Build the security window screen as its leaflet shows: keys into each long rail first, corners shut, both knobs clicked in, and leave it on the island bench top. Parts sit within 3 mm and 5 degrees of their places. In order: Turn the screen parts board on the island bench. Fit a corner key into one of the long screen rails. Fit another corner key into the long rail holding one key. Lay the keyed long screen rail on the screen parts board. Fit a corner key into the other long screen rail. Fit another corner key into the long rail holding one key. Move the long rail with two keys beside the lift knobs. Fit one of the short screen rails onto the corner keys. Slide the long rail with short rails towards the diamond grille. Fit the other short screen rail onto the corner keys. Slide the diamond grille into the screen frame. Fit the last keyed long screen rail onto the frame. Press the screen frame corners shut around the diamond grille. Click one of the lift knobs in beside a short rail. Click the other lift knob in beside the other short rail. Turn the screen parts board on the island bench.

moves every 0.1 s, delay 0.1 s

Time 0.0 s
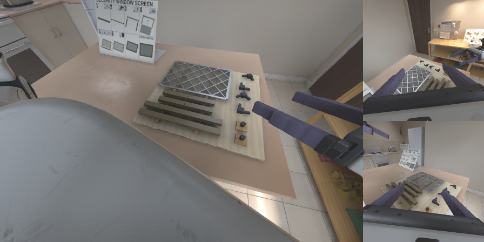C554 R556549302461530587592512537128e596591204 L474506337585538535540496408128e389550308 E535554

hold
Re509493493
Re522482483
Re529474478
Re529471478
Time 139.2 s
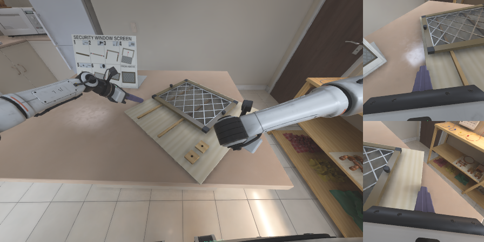C546 R564600329554569549569497428000e597524297 L442600389548569554573503432000e395542280 E495545

R500501518502491503500 L514500478498497498500
R501501522502489503500e518494488 L513501474497495497500
R502501526501487504500e519494485 L513501470497493497500
R503501529501485504500 L514501467497492497500
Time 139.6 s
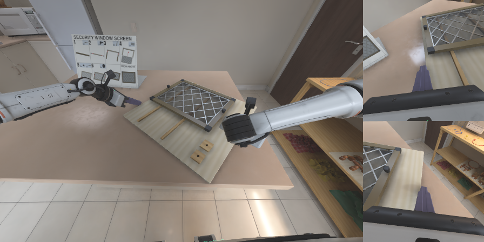C546 R568600334549569554576497435000e603523293 L441600383542569559580504440000e388536274 E495545

R503501530502484503500 L515501465497491497500
R501501531501484503500 L516502463497490497500e490486487
R499501533501484504500 L518502463497490497500
R498501533501483504500e521511480 L520502463497490496500
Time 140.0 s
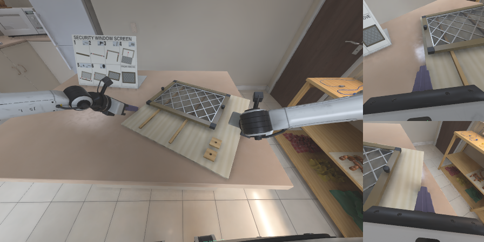C545 R574600346538569562587497450000e613522285 L440600370530569566589504455000e381527267 E495545

R497501534501482503500 L522502462497490496500
R495501534501482503500 L524502462498489496500
R492501532500483503500 L524502467498490496500
R489501527500484503500 L524502473498493496500
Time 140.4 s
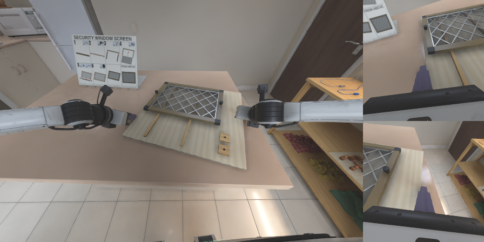C545 R578600362523569569596497471000e621525277 L442600353513569571598503479000e377532261 E495545

R488501521501487504500e505507495 L523502479499495496500
R487501515501489504500e503508497 L521502482499497496500
R486501511500491503500 L520502486498499496500
R486501508500492503500 L517502491498500497500
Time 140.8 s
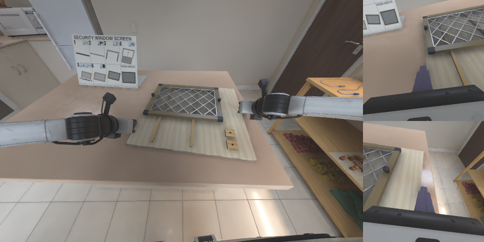C545 R579600370513569571599497484000e622527276 L445600345505568573600503491000e378533263 E495545

R491501503 L509502496e501497501
R498501499 L502501499
R505499497 L494500500
R511498496 L488499501
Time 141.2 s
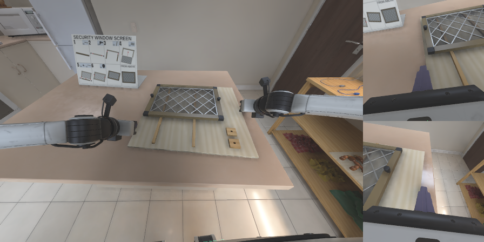C546 R579600372509569572599499489000e624528274 L446600344505569572600501491000e377532263 E495545

R510498498 L489498501
hold
hold
L500500501
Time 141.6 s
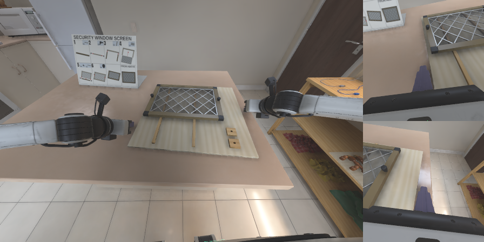C546 R582599371507569572600500490000e626528271 L442599344507569572600500490000e375532259 E495545

R500497500 L500497501
R500488500 L500488500
R500477499 L500477499
R500466497 L500466497e498483494
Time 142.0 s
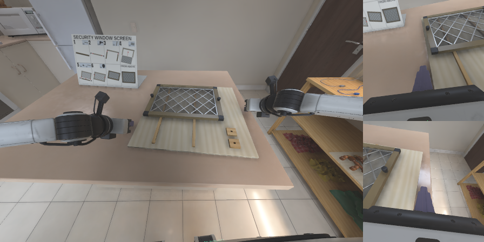C546 R582597371507569572600500490000e626528270 L442597344507569572600500490000e375531258 E495545

R499459494500500500530 L499459495500500500530e497480491
R499456490 L499457490e496481488
R498458487 L498459487
R498463487 L499463486
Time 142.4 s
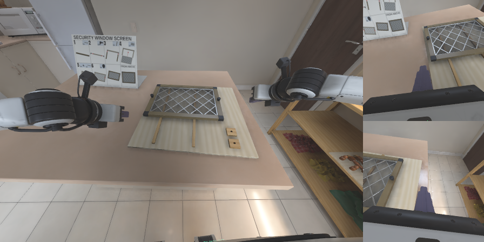C546 R582581368507569572600500490004e628524265 L442580341507569572600500490000e373524254 E495545

R499470488 L499469488
R499477490 L499476490
R499483493e500493496 L499483493
R499491497 L500492497
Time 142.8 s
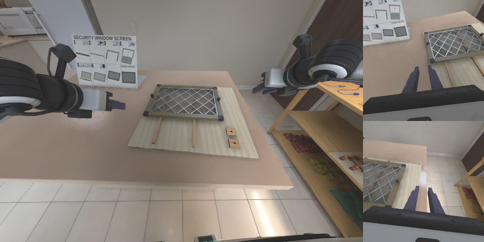C546 R581566362507569572600500490030e630521261 L441565335507569572600500490030e372519249 E495545

R500497499 L500497500
hold
hold
hold
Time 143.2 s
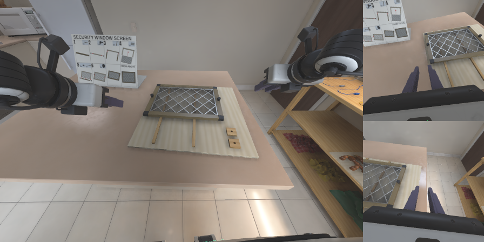C546 R581564362507569572600500490030e630520261 L441564335507569572600500490030e372519249 E495545

hold
hold
hold
hold
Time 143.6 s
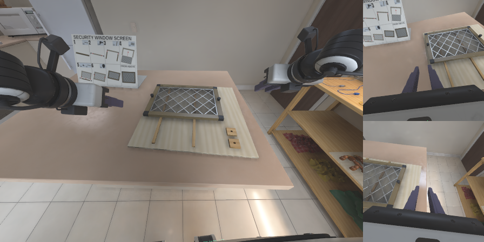C546 R581564362507569572600500490030e630521261 L441564335507569572600500490030e372519249 E495545

hold
hold
hold
hold
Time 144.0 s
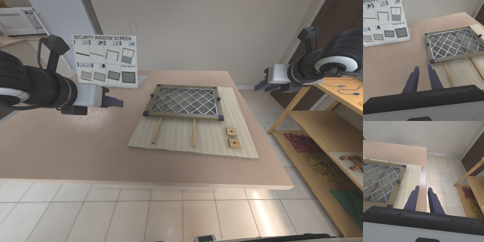C546 R581564362507569572600500490030e630521261 L441564335507569572600500490030e372519249 E495545

done
